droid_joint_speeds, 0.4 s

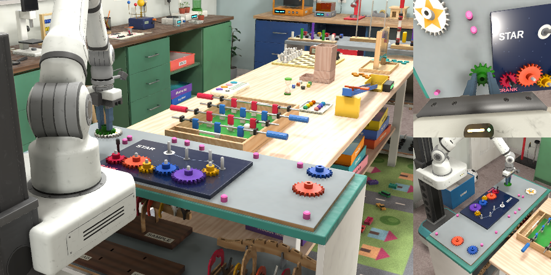R joints -31 40 102 1 37 32, 525 283 111, 0 1 -100, -2 -100 -1, 23. Torso joints 535. Base. Camera -703 -770 637, 82 46 -34, 49 -87 0

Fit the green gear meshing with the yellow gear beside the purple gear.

[0.42, -0.12, 0.25, 0.00, -0.12, -0.37, 1.00, 0.000, 0.000, 0.000, 0.000]
